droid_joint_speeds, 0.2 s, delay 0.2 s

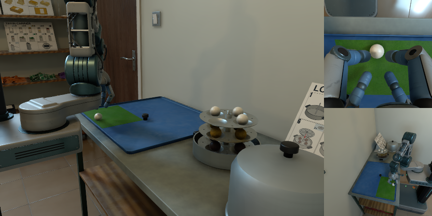R joints -14 -44 -5 145 0 40 13, 340 234 902, 0 0 -100, 70 71 0, 44, tips 0 -32 157, 32 0 157, 0 32 157, -32 0 157. Torso joints 582. Base. Camera -79 -905 1243, 54 79 -29, 83 -56 1

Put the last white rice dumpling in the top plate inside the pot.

[0.00, 0.00, 0.01, -0.01, 0.00, -0.01, -0.01, 0.72, 0.000, 0.000, 0.000, 0.000, 0.000, 0.000, 0.000, 0.000, 0.000, 0.000, 0.000, 0.000, 0.000, 0.000, 0.000, 0.00]
